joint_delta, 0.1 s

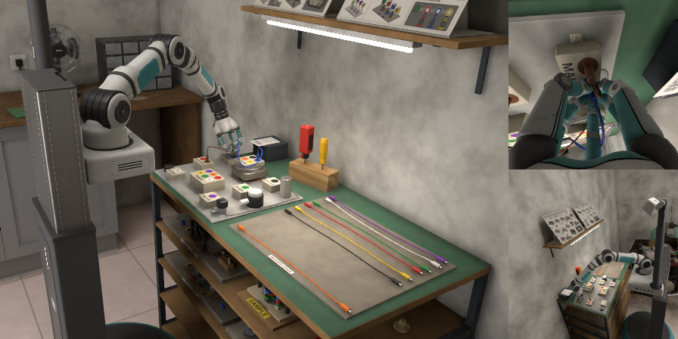R joints -34 63 67 -28 54 107, 665 289 62, 20 -32 -93, 51 -77 38, 5, tips 0 -14 142, 11 -2 146, 5 7 144, -5 6 144, -10 -3 145. Torso joints 751. Base. Camera -352 -1459 817, 50 78 -38, 85 -53 2

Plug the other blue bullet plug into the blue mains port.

R501520492497491504529t500526480i458513455m476468459r524467458l541514455 T499 B500500500
